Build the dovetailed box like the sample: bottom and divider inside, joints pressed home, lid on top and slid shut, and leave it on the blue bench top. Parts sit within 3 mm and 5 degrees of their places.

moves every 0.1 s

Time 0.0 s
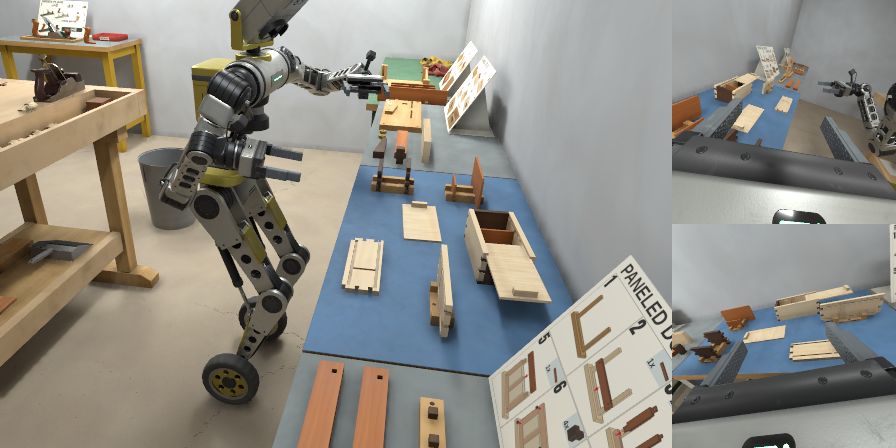C528 R484605513599517504503502400110e398643555 L525589628508507401400498492110e485607742

hold
R500497500 L500497500
R500490500e500491499 L500490500e500491500
R500482500e500482500 L500482500e500482500
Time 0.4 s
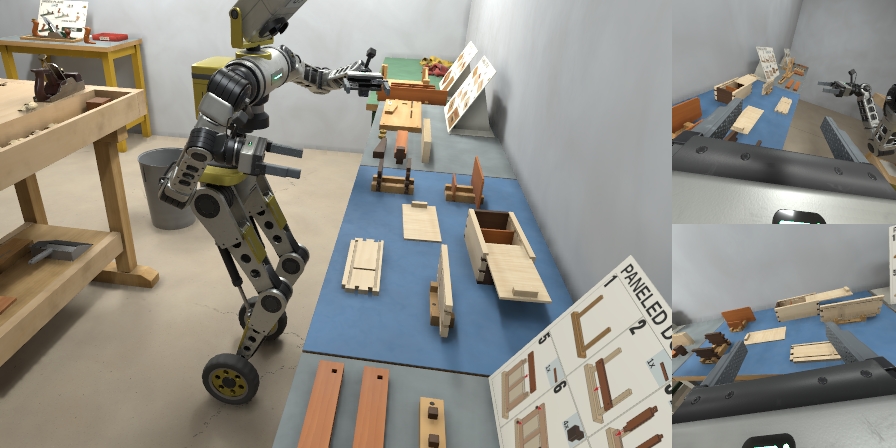C528 R484602513599517504503502400110e398642555 L525586628508507401400498492110e485605742

R500476500e500477499 L500477500e500477500
R500475500e500477498 L500476500e501477500
R500477500e500478499 L500477500e501477500
R500483500e500480503 L500482500e499480500
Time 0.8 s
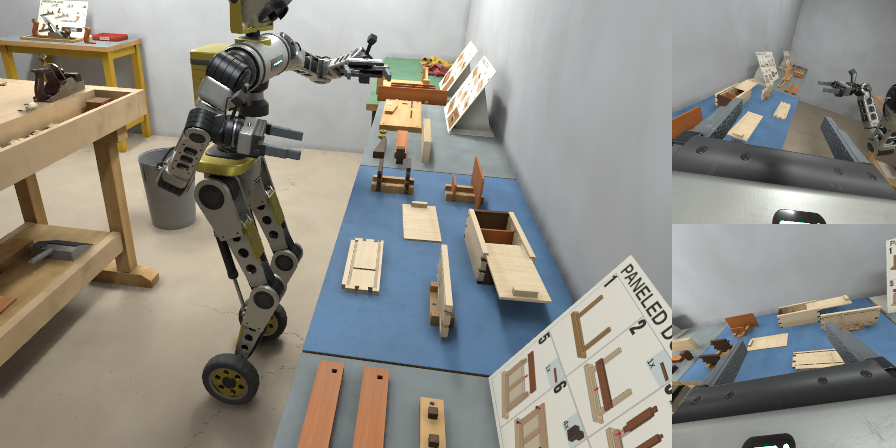C528 R484593513599517504503502400110e398632554 L525577628508507401400498492110e485595742

R500491500e500486506 L500490500e498487500
hold
hold
hold
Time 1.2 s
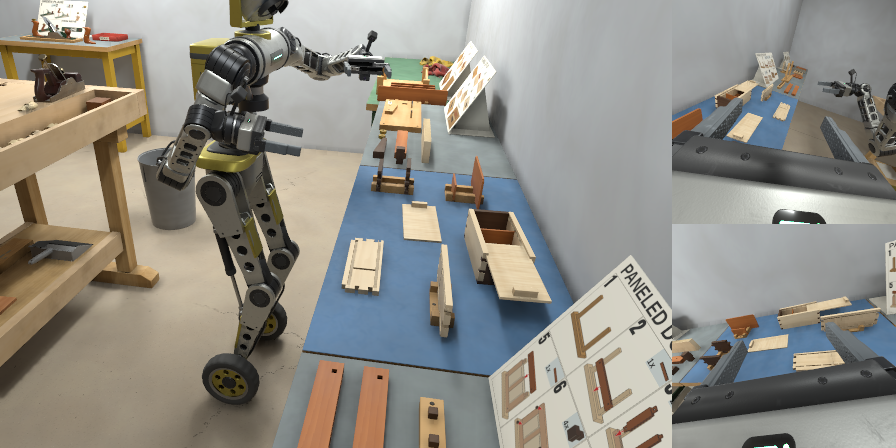C528 R484591513599517504503503400110e398629556 L525574628508507401400498492110e485592742

hold
hold
B495500493
B486500479
R498499500 B478501466
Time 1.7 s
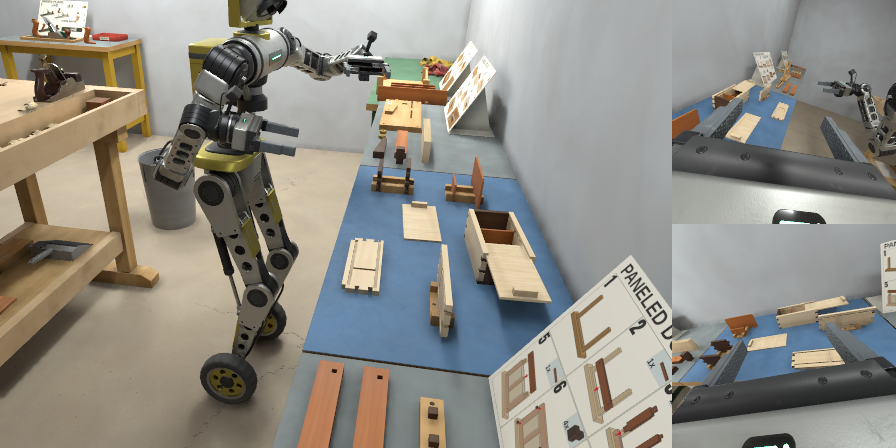C528 R479591512599517501501502400110e394629557 L524575626506507400400498494110e486592741

L497499499 B477501464
B484500476
B494500487
L503501501 B501500481
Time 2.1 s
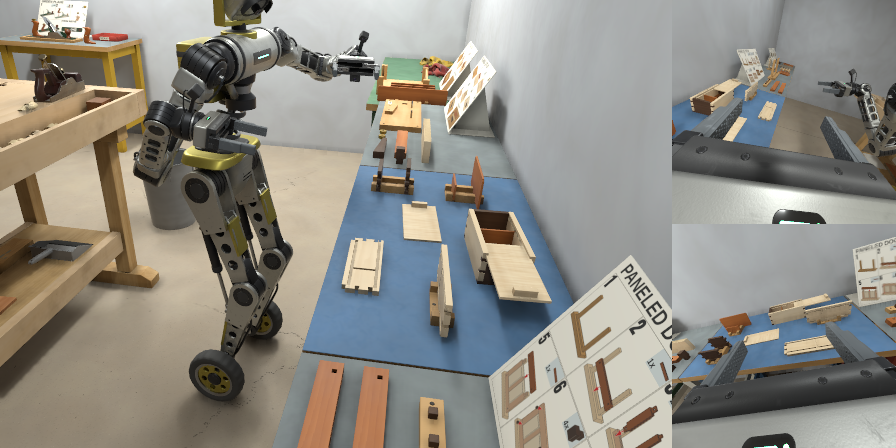C528 R462590510598517494493502400110e381628561 L515574621498507400400498502110e487592738

L502501500 B502500464
L500500499 B500500451
R498500499 B499500450
B499500459
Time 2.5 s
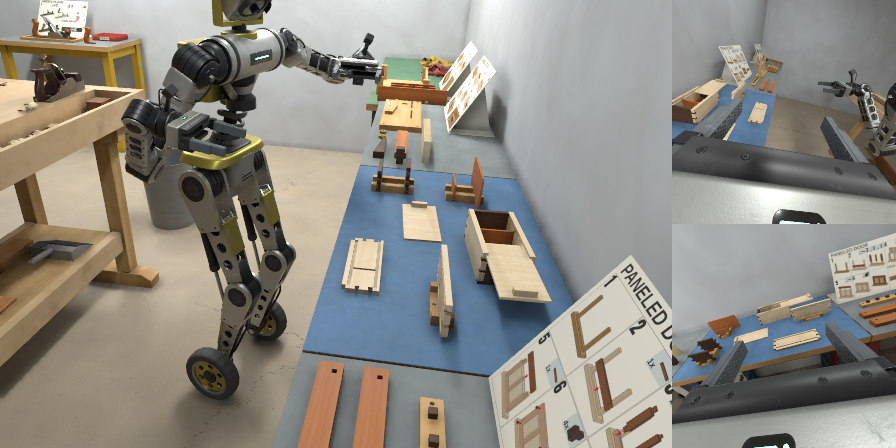C528 R449591506597517483482503402110e373628567 L514574610487507401401498513110e501592728

B500500477
R501500500 B504500488
B515500481
B528499463
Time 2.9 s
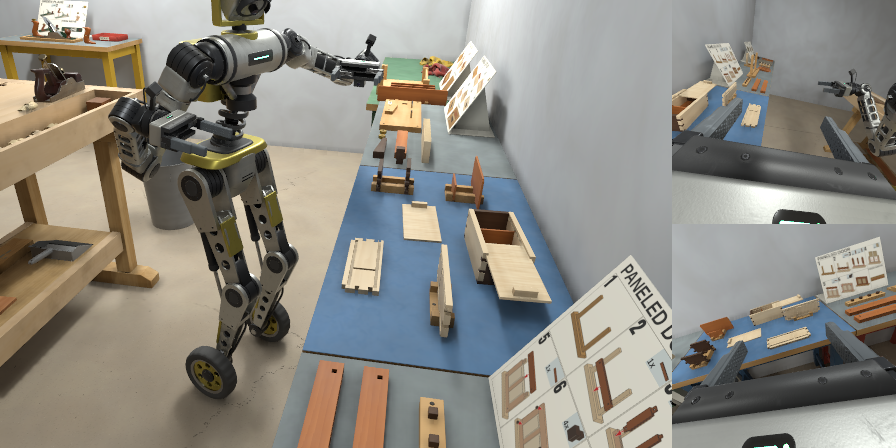C528 R440590504595516475474502403110e371628569 L514574602479507402402498521110e509592722

B539498449
B542498445
B537499450
B526499464
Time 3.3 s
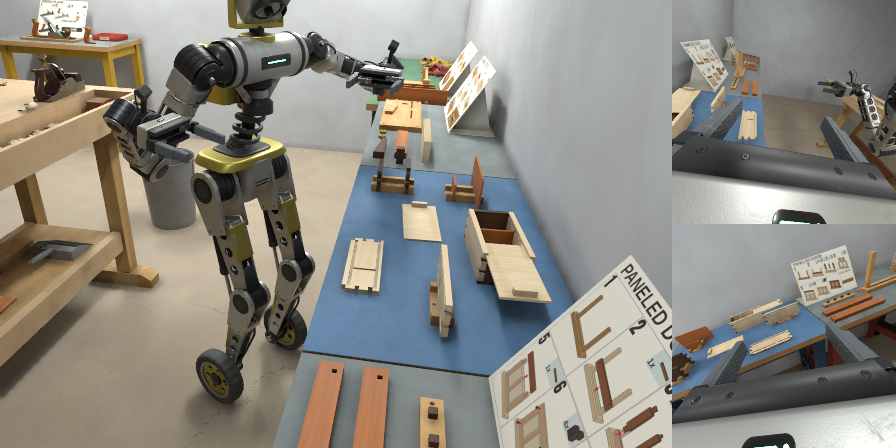C528 R436591494591517462461503408110e377628569 L523575582466507406406498534110e537592699

B512499483
R500500501
hold
R500499501
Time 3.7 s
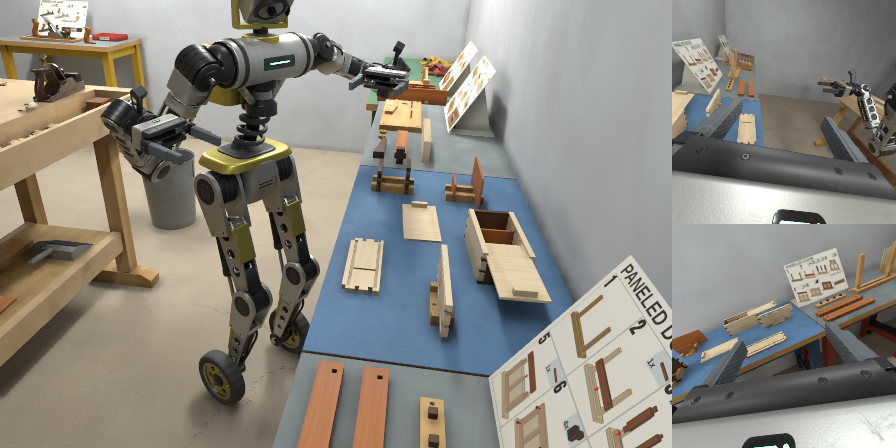C528 R434591492589517458457502410110e378629569 L524574575461507408408498539110e541592694

L501500500
hold
hold
hold
R510512501506500498486
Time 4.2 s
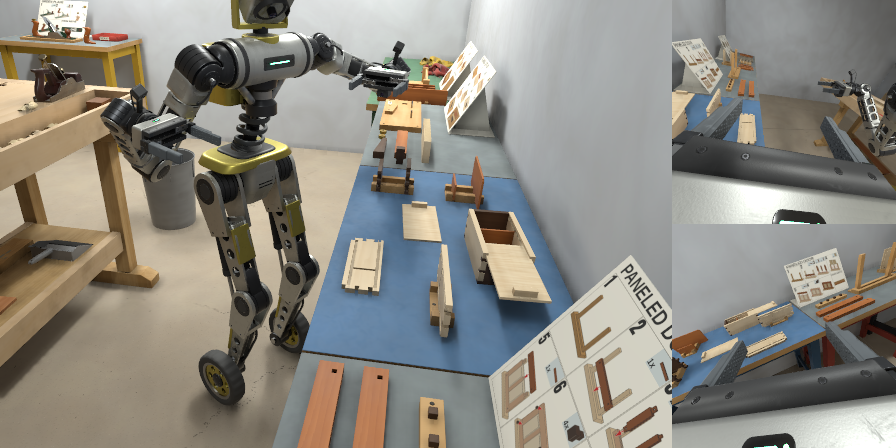C528 R434591492589517458457502410110e378628569 L524574575461507408408498538110e541592694

R521525503514499496500
R535531505523499497500
R547533506530498499500
R554533508532498503500e504502474
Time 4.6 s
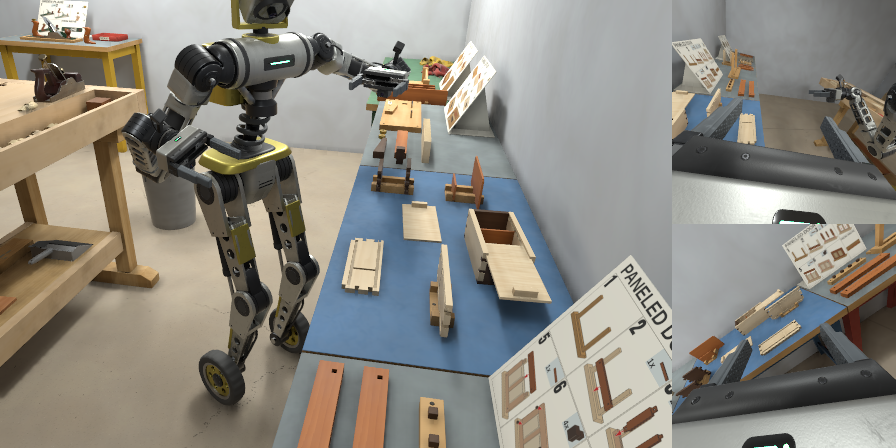C528 R449603493591525466459532414096e380630568 L524574575462507408408498538110e541592694

R557532509532498508500e508502460
R558531509530499514500e513500446
R558532509527501519500e522497437
R557533508523504525500e536494433
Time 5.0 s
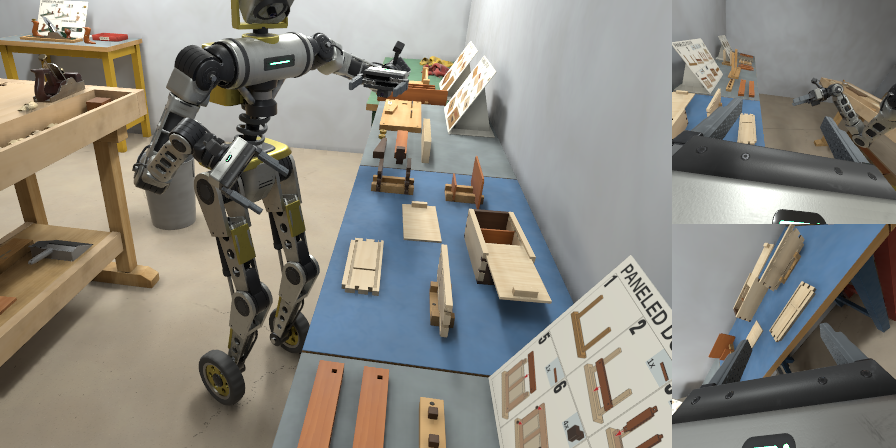C528 R471615497586548482454557432096e386630548 L524574575462507408408498538110e541592694

R555532507518507528500e552491436
R554531505511512530500e566490448
R553530504506516530500e577490464
R554528504500519528500e580487477
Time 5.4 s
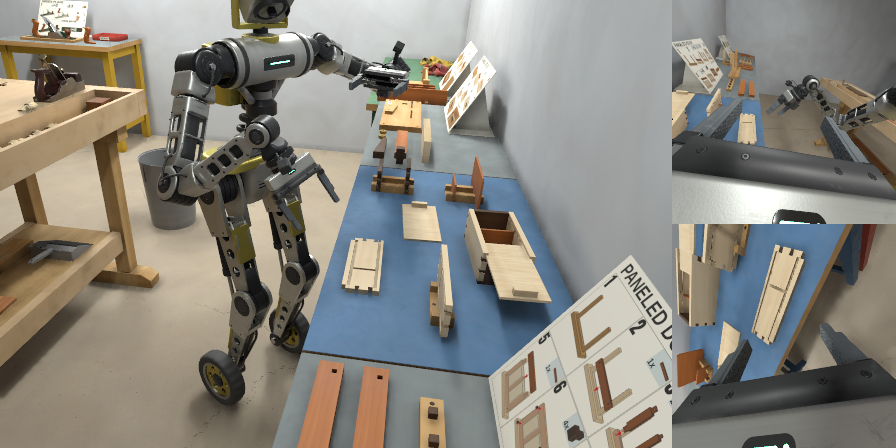C528 R497631500552584487421542456096e413626526 L524574575462507408408498538110e541592694

R553527504496521525500e575478481
R549525502491524522500e567471485
R542522499486526518500e562469493
R529515497483526513500e551470496
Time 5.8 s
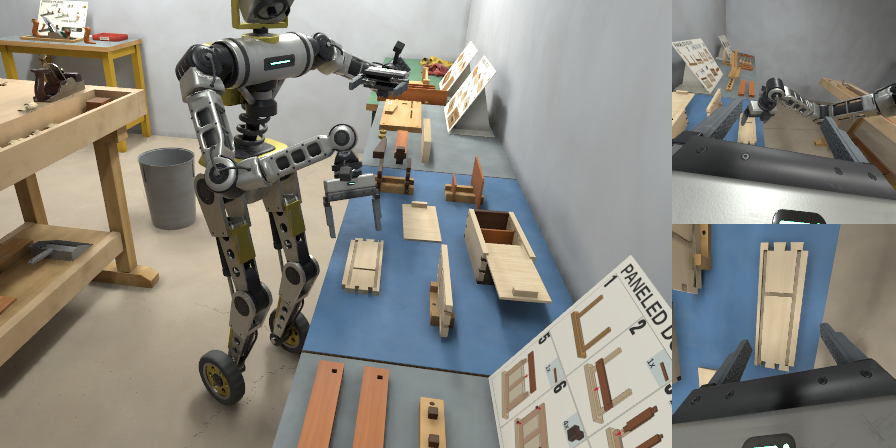C528 R516641502518593468403512480096e443616520 L524574575462507408408498538110e541592694

R515508495482524508500e538471496
R505505492485518504500e523479497
R500505491491511501500e511487497
R499504495496505500500e503495498
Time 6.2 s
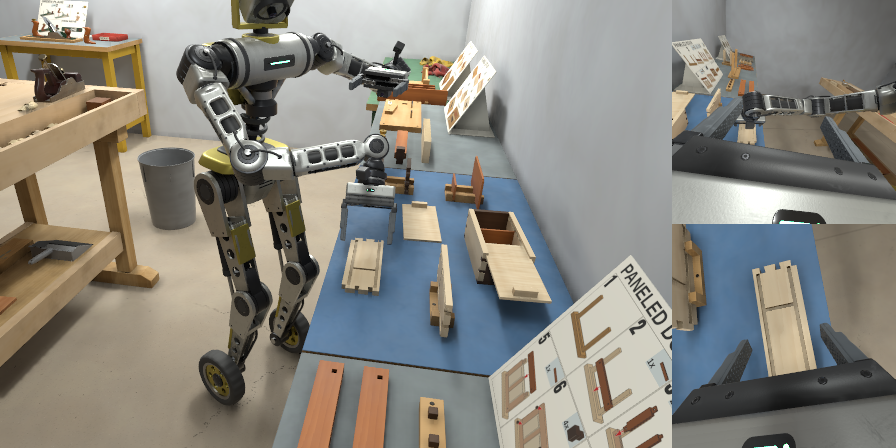C528 R522645499494583445401500511096e454606519 L524574575462507408408498538110e541592694

hold
R500500500
hold
R500501499
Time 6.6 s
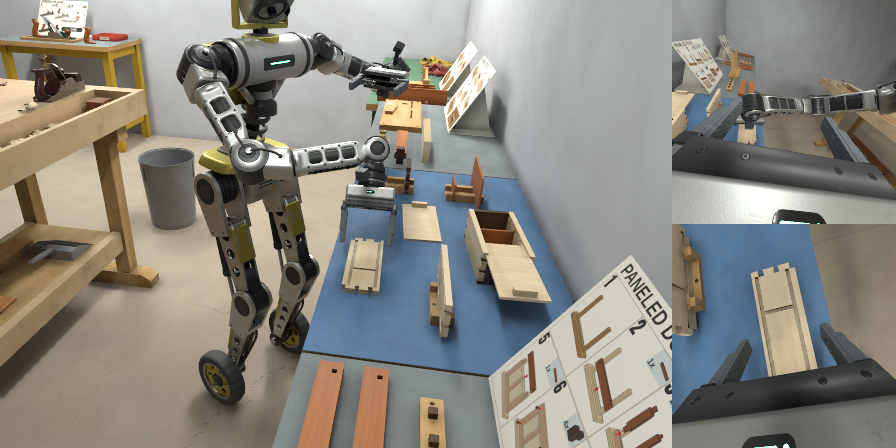C528 R522645498493582444401500512096e454606519 L524574575461507408408498538110e541592694

R500506496e499497497
R500512492e498494494
R499515489e498493493
R499517488e498494493
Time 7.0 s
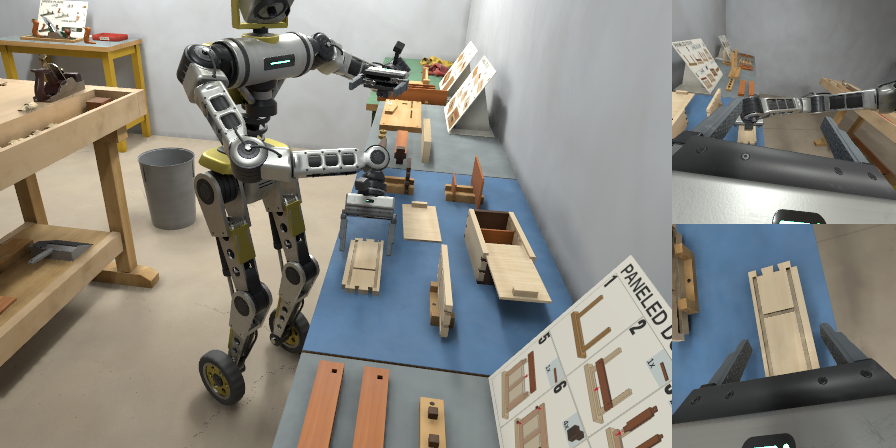C528 R522650495493582444401500512096e454604517 L524574575462507408408498538110e541592694

R499515489501499500500e499494494
R499512492e499494495
R500507495e500495497
hold
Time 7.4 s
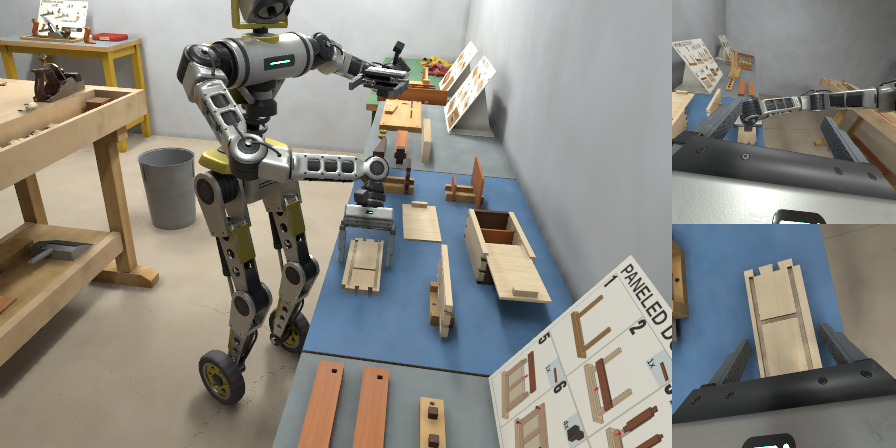C528 R522655491494583444401500511096e454602515 L524574575462507408408498538110e541592694

hold
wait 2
R499500500500500500460
R499500500500500500460
R500500500500500500460
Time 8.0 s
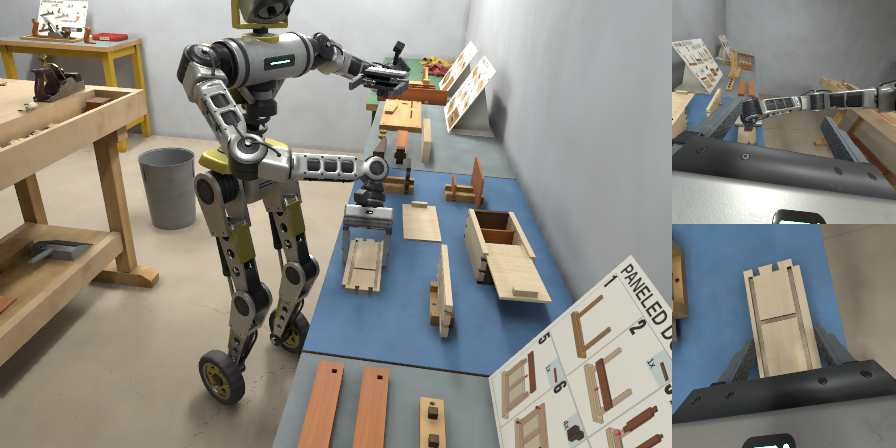C528 R521655491494583444401500511079e453602515 L524574575461507408408498538110e541592694

R500500500500500500490
R500500500500500500490
R500500500500500500490
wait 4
R502492502500494500500e497493493
R505485503500487500500e493486486
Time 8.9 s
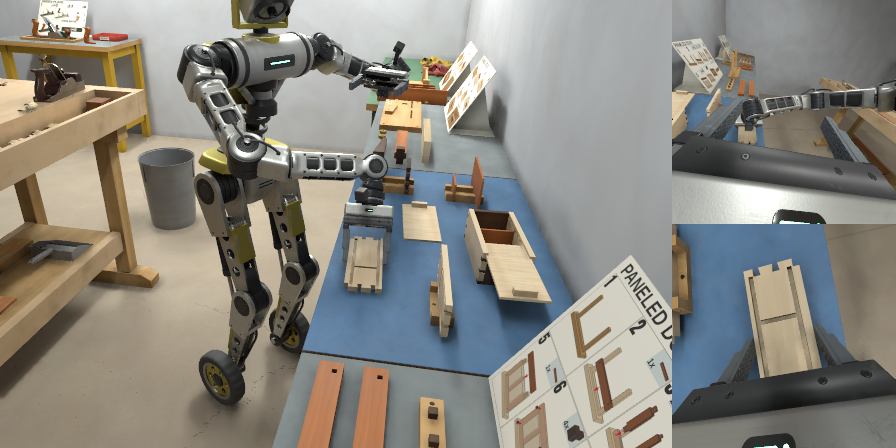C528 R522654492495583444400500508080e453601514 L524574575461507408408498538110e541592694

R510486506500478500500e491481482
R514492511500470500500e488484483
R516496513500467500500
R516498514500467500500
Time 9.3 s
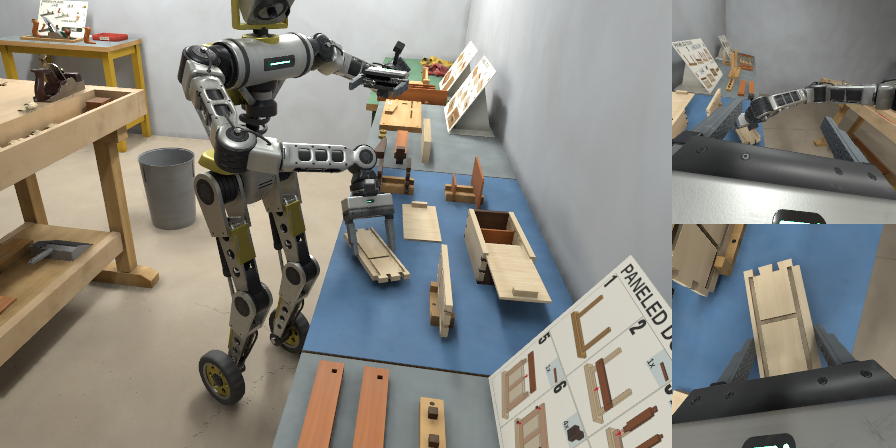C528 R528650496521583448408499462080e448594507 L524574575461507408408498538110e541592694

R517499515500467500500
R518500515500466500500
R517501515500466500500
R516501515500466500500
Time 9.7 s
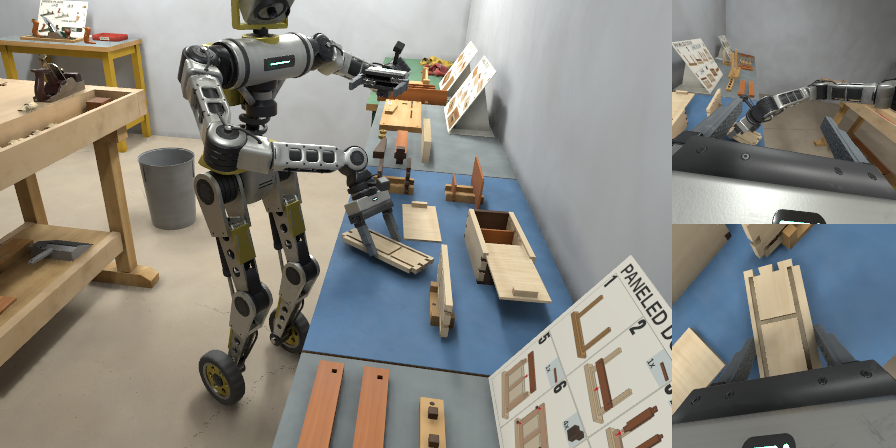C528 R535650503543583465438499422080e443593504 L524574575461507408408498538110e541592694

R516501513500467500500
R514501511500468500500
R510502507500471499500
R507504503500476499500
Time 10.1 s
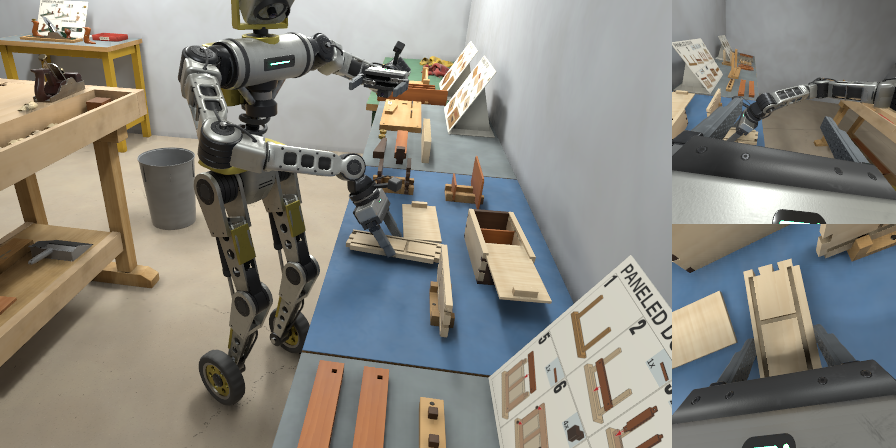C528 R541651507555583487478499402080e441590502 L524574575461507408408498538110e541592694

R503509501500486500500
R501513500
R500510501
hold
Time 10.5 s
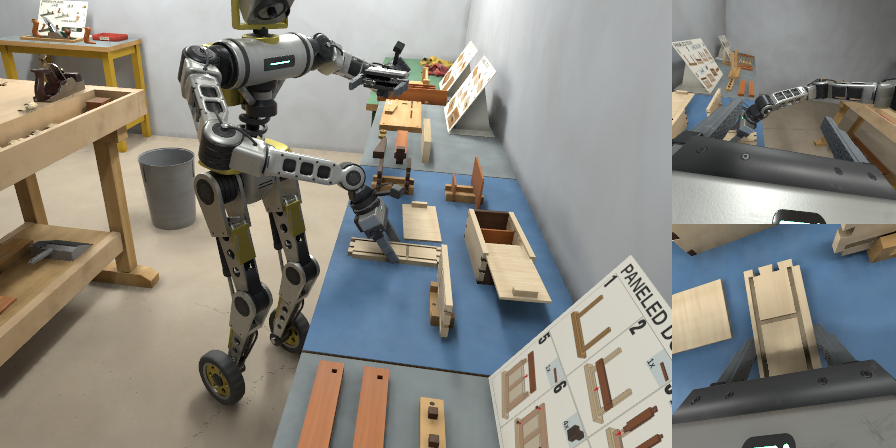C528 R541655507555583492486499401080e442591502 L524574575462507408408498538110e541592694

hold
R499500500500500500516
hold
hold
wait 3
